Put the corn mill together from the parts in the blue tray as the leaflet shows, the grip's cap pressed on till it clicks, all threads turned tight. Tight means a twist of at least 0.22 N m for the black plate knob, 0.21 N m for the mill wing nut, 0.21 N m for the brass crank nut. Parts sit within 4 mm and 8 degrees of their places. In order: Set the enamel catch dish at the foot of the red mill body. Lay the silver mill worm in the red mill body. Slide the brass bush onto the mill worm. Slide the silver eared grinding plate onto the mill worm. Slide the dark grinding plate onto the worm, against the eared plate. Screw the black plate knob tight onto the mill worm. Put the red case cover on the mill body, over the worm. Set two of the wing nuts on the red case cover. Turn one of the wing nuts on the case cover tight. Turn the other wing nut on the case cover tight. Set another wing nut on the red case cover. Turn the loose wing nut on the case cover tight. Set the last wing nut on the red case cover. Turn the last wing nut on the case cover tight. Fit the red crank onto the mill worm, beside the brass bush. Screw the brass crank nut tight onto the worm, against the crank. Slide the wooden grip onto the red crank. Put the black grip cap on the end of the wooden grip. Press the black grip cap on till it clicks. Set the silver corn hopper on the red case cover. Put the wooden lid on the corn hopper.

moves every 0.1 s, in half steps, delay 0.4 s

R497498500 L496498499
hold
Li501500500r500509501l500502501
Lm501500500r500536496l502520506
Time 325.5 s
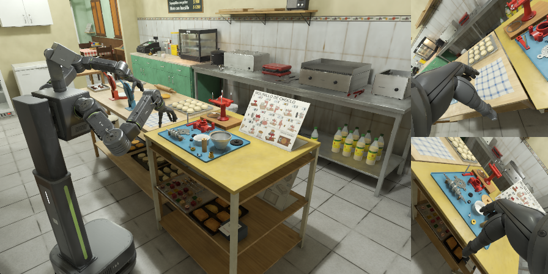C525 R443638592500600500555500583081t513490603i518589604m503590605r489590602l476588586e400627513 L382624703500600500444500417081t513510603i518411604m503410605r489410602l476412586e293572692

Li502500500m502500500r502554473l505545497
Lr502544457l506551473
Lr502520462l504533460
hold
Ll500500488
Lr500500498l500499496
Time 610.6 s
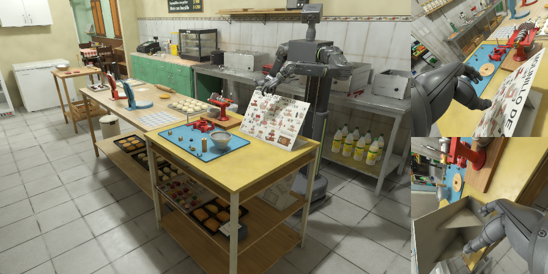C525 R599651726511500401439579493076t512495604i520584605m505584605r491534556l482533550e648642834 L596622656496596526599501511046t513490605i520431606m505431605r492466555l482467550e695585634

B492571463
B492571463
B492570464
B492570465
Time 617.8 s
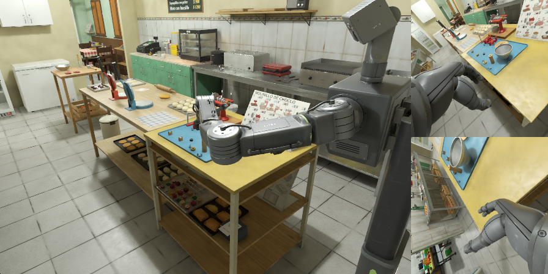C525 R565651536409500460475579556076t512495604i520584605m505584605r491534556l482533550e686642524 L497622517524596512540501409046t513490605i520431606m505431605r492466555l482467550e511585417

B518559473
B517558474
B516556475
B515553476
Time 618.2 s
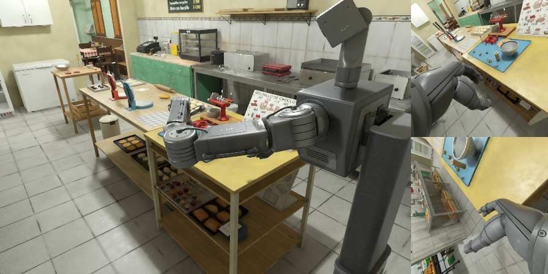C525 R545651528405500469481579558076t512495604i520584605m505584605r491534556l482533550e662642502 L475622516525596509531501405046t513490605i520431606m505431605r492466555l482467550e475585415

B515550478
B514547479
B513544480
B512541481
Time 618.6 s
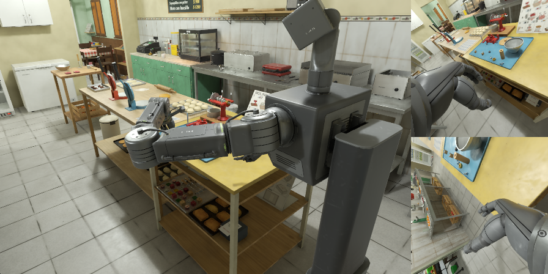C525 R531651523403500476485579560076t512495604i520584605m505584605r491534556l482533550e647642491 L460622516525596508524501403046t513490605i520431606m505431605r492466555l482467550e456585415

B511538483
B510535484
B509532486
B508528487
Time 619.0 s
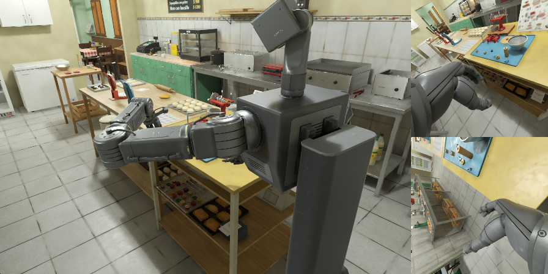C525 R517651520402500482489579560076t512495604i520584605m505584605r491534556l482533550e631642480 L446622517526596506518501402046t513490605i520431606m505431605r492466555l482467550e435585417

B507524489
B506520491
B505517493
B504513494
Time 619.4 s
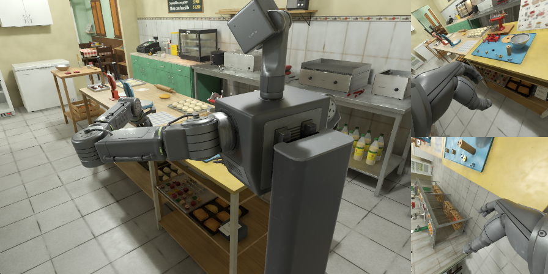C525 R506651517401500486492579561076t512495604i520584605m505584605r491534556l482533550e618642472 L436622518526596505514501401046t513490605i520431606m505431605r492466555l482467550e419585419

B502509496
B501505498
hold
B503502497
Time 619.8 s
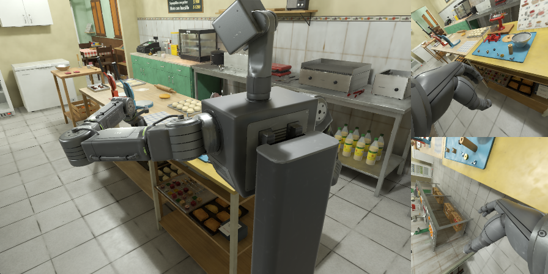C525 R501651517401500489494579561076t512495604i520584605m505584605r491534556l482533550e610642468 L430622519526596504511501401046t513490605i520431606m505431605r492466555l482467550e410585420

B506506495
B509510492
B512513489
B516516487
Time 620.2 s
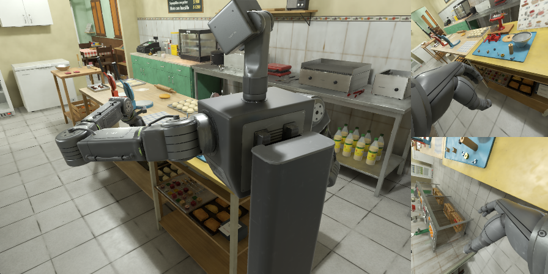C525 R500651517401500490494579561076t512495604i520584605m505584605r491534556l482533550e608642467 L429621520526596504510501401046t513490605i520431606m505431605r492466555l482467550e407585421

B519520484
B522523481
B525526479
B528528477
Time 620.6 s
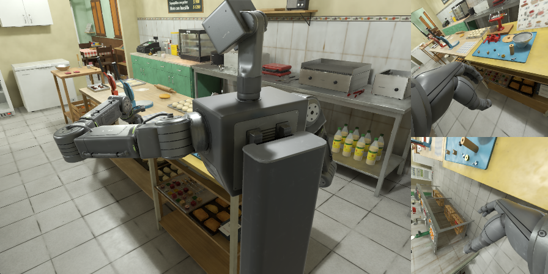C525 R497651520400500492496579561076t512495604i520584605m505584605r491534556l482533550e604642467 L426622525526596503508501400046t513490605i520431606m505431605r492466555l482467550e403585426

B531531474
B534534472
B536537470
B539539467
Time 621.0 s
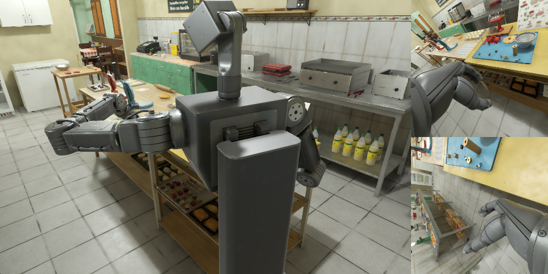C525 R488651527400500499500579561076t512495604i520584605m505584605r491534556l482533550e591642467 L418621537526596501501501400046t513490605i520431606m505431605r492466555l482467550e387585441

B541541465
B543543464
B545544463
B547546462
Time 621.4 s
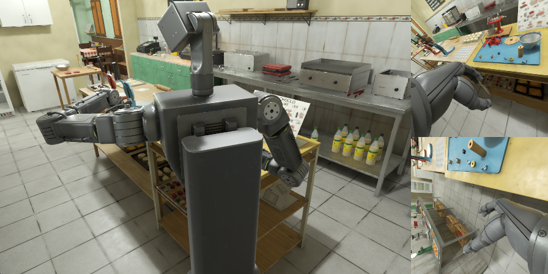C525 R478651539400500509506579561076t512495604i520584605m505584605r491534556l482533550e575642469 L409622555526596499491501400046t513490605i520431606m505431605r492466555l482467550e369585462

B548548460
B549549459
B550550458
B552551457
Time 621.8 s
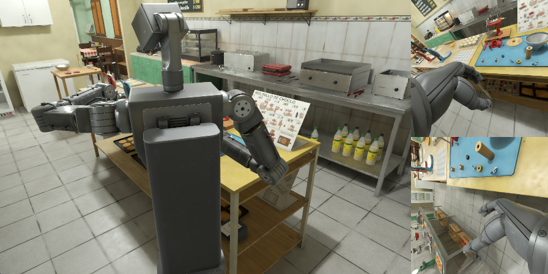C525 R468651552402500518512579560076t512495604i520584605m505584605r491534556l482533550e560642472 L401622574526596496482501402046t513490605i520431606m505431605r492466555l482467550e355585482

B553552456
B553552456
B553552456
B553552456
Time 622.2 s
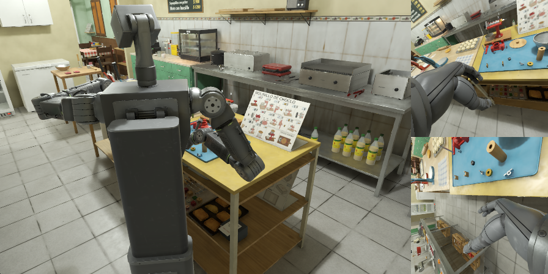C525 R456651572405500532520579558076t512495604i520584605m505584605r491534556l482533550e533642482 L393621604525596493468501405046t513490605i520431606m505431605r492466555l482467550e332585524

B553552456
B552552457
B551551458
B551550458
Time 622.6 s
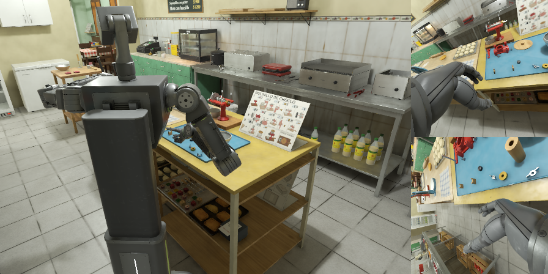C525 R448651590410500543527579555076t512495604i520584605m505584605r491534556l482533550e517642490 L390622630524596489457501410046t513490605i520431606m505431605r492466555l482467550e321585552

B550549458
B549548459
B547547461
B545545463
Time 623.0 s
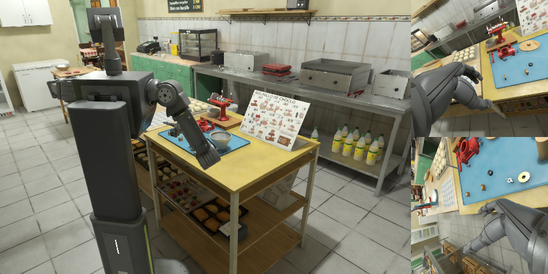C525 R442651614417500556535579551076t512495604i520584605m505584605r491534556l482533550e493642506 L390622662523596486444501417046t513490605i520431606m505431605r492466555l482467550e310585600

B543543464
B541541465
B539539467
B537537470
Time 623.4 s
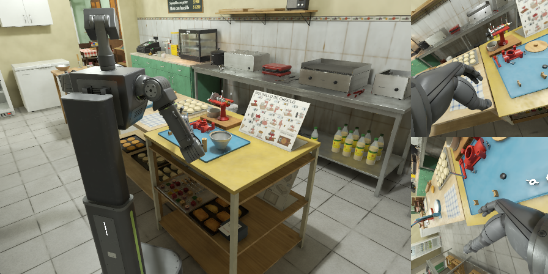C525 R440651632424500565540579547076t512495604i520584605m505584605r491534556l482533550e481642517 L393622685521596484435501424046t513490605i520431606m505431605r492466555l482467550e307585627

B534535472
B531532474
B529529476
B526526478
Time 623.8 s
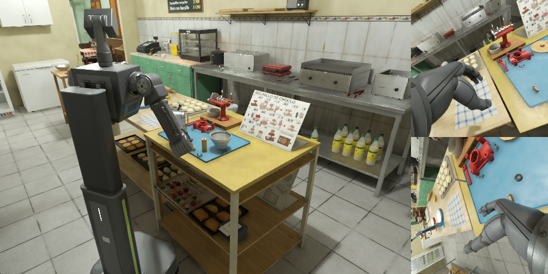C525 R439651649431500572545579542076t512495604i520584605m505584605r491534556l482533550e468642531 L399622706519596482428501431046t513490605i520431606m505431605r492466555l482467550e307585659

B522523480
B519520483
B516517486
B513514489
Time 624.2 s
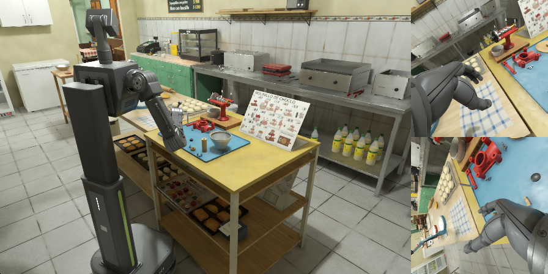C525 R440651662437500577548579539076t512495604i520584605m505584605r491534556l482533550e459642542 L404622722518596480423501437046t513490605i520431606m505431605r492466555l482467550e309585683

B510511492
B507507495
B504503497
hold
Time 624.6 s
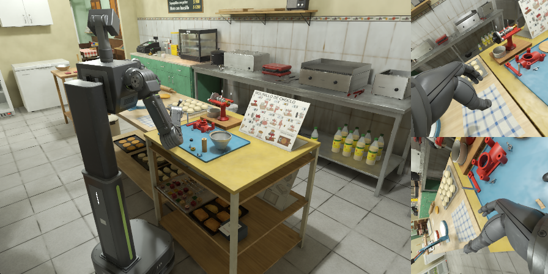C525 R441651670441500581550579536076t512495604i520584605m505584605r491534556l482533550e453642551 L408622732517596479419501441046t513490605i520431606m505431605r492466555l482467550e312585701

hold
hold
hold
hold
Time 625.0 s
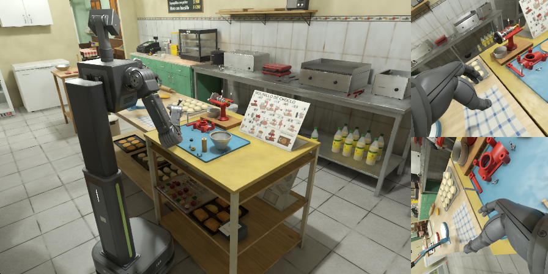C525 R442651672442500581550579536076t512495604i520584605m505584605r491534556l482533550e452642553 L409622735516596479419501442046t513490605i520431606m505431605r492466555l482467550e313585704

R504500502498498496500
R508502501497496492500
R518504505493492487500
R527506508490490479500
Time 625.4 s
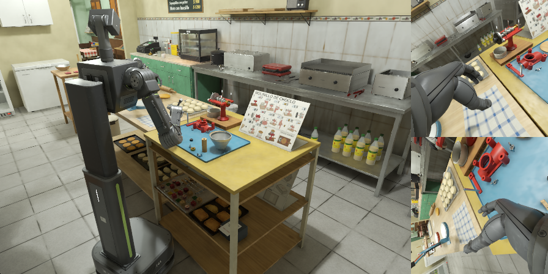C525 R442651672442500581550579536076t512495604i520584605m505584605r491534556l482533550e452642553 L409622734516596479419501442046t513490605i520431606m505431605r492466555l482467550e313585704

R537510515486486471500
R544510519483482467500
R546512520481480463500
R548512520481480461500
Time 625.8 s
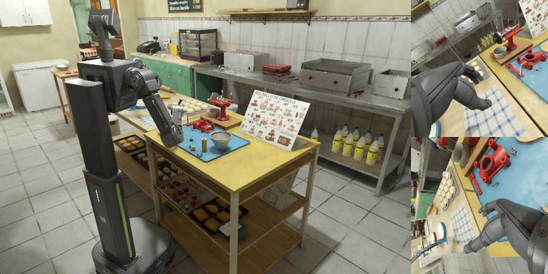C525 R444652673439507579554577535076t512495604i520584605m505584605r491534556l482533550e456641555 L409622734516596479419501442046t513490605i520431606m505431605r492466555l482467550e313585704

R548512520481480461500
R548510522481482461500
R546510522481482461500
R546510522479480460500
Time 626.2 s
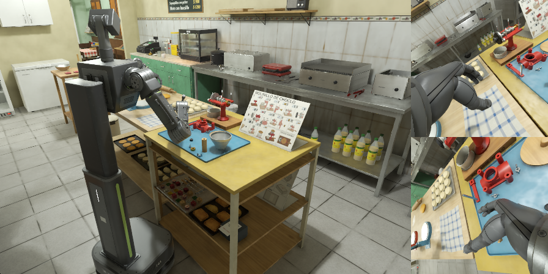C525 R450654676435524572563569534076t512495604i520584605m505584605r491534556l482533550e463638560 L410622734516596479419501442046t513490605i520431606m505431605r492466555l482467550e313585704

R546512522479480460500
R546512520481480461500
R546512520481480461500
R546512520481480461500
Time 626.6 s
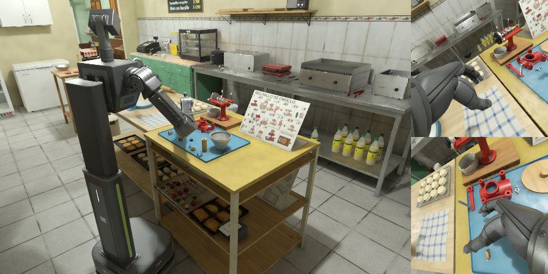C525 R459658680436549559575556535076t512495604i520584605m505584605r491534556l482533550e472633570 L410622734516596479419501442046t513490605i520431606m505431605r492466555l482467550e313585704

R544512522481480461500
R544512522481480461500
R542512523481482461500
R542514523481482459500
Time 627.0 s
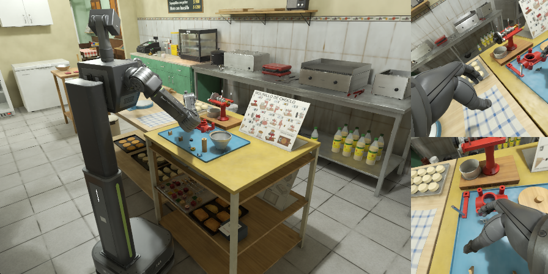C525 R467661683443569545582543539076t512495604i520584605m505584605r491534556l482533550e476630578 L410622734516596479419501442046t513490605i520431606m505431605r492466555l482467550e313585704

R544514522481482459500
R542514523481480461500e508474552
R542514523481480461500
R542514521481480461500
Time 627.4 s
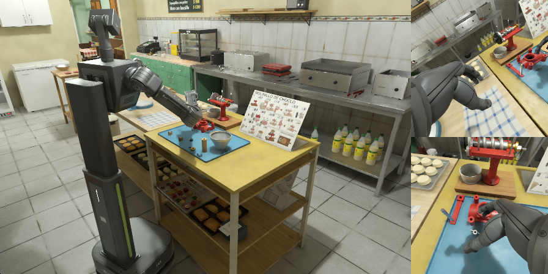C525 R474663687454583532585531544076t512495604i520584605m505584605r491534556l482533550e478627585 L410622734516596479419501442046t513490605i520431606m505431605r492466555l482467550e313585704

R542514521481480461500
R542514521481480461500
R538514519483482463500
R534512517485484467500
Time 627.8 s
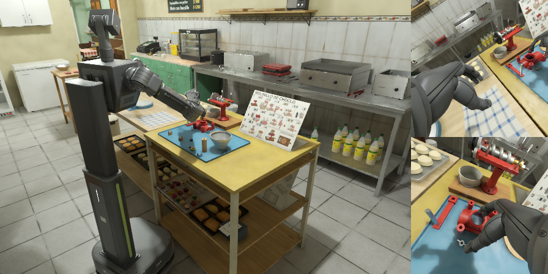C525 R482667690471594517584517551076t512495604i520584605m505584605r491534556l482533550e479623593 L410622734516596479419501442046t513490605i520431606m505431605r492466555l482467550e313585704

R525508512490488475500
R517506507493492485500
hold
hold
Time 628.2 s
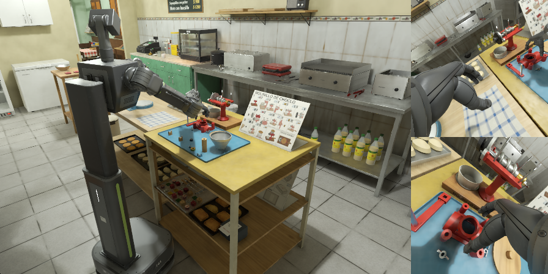C525 R489670694491599504581505559076t512495604i520584605m505584605r491534556l482533550e478620600 L410622734516596479419501442046t513490605i520431606m505431605r492466555l482467550e313585704

R500498498500500498500
hold
hold
hold
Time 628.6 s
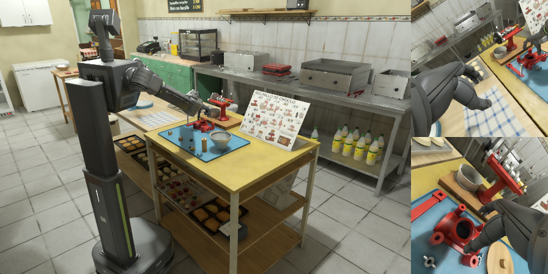C525 R493671695499600500578501563076t512495604i520584605m505584605r491534556l482533550e477619604 L409622734516596479419501442046t513490605i520431606m505431605r492466555l482467550e313585704

R500508496
R500518496
R498534494
R498548494
R498554494
